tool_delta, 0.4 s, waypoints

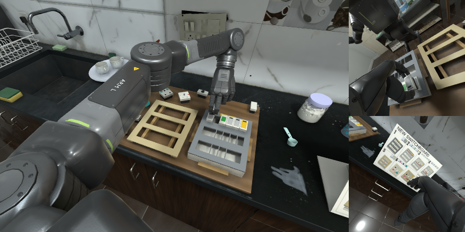R 551 316 -128, 0 100 0, 41 0 91, 96, tips 15 -12 123, 21 106 124, 4 106 125, -13 107 122, -28 104 102. L 138 425 467, -1 100 0, 22 0 98, 42, tips 15 -17 124, 23 -75 126, 6 -75 125, -10 -43 56, -22 -42 51. Base. Head 38 44. Camera 540, -1 72 70, 100 2 0

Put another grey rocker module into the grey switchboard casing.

R501500500500500500500t500500500i500500500m500500500r500500500l500500500 L480488513501500520485t502477495i499512498m500511497r500500500l500500500 B500500500 E500500
